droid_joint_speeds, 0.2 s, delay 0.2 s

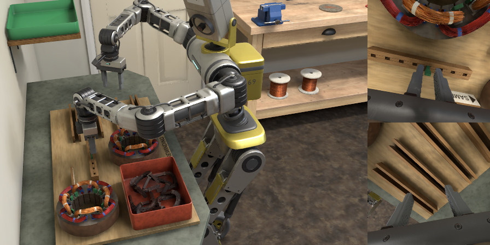R joints 112 55 -107 114 -78 86 0, 401 -223 173, 0 0 -100, 84 -54 0, 60. L joints 85 18 -89 73 86 -88 56, 518 74 86, 0 0 -100, -2 100 0, 21. Torso joints 396. Base. Camera 509 1409 1028, -20 -81 -54, -97 25 -1

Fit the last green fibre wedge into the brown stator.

[0.00, 0.00, 0.00, 0.00, 0.00, 0.00, 0.00, 0.46, -0.01, -0.01, 0.00, -0.02, -0.01, 0.01, -0.01, 0.81, 0.000, 0.000, 0.000, 0.00]
